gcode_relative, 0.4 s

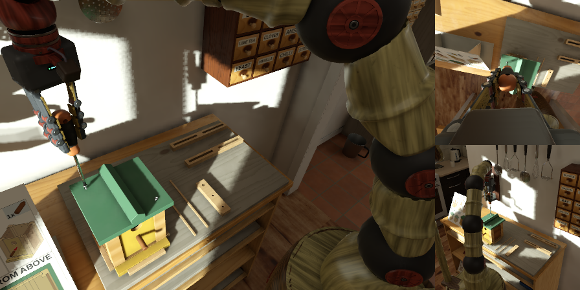R 625 267 361, -2 0 -100, 3 -100 0, 30. Base. Camera 169 435 739, 41 -62 -67, -78 -62 10

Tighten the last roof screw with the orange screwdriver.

G91 G1 X0.8 Y3.3 Z-0.3 A-0.1 B0.0 C-45.8 S0.0
